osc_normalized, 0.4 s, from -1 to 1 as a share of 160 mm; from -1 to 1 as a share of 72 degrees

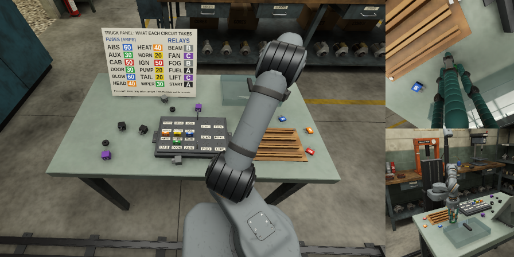R 539 -104 16, -12 4 -99, -21 98 6, 35. Base. Head 2 54. Camera 13 171 646, 59 2 -81, 3 -100 0

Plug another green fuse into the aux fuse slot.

[0.001, 0.002, 0.023, 0.000, 0.000, 0.000, 0.50, 0.000, 0.000, 0.000, 0.000, 0.000]
